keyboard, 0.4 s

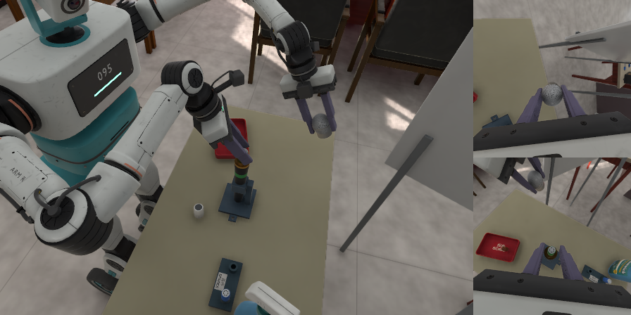R 51 579 506, 51 86 7, 15 0 -99, 38. L 268 596 621, 46 87 -21, 82 -50 -28, 47. Base. Camera 803, 4 76 64, 100 -5 0

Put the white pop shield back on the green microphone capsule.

R> a2 r22 j1 L> x10
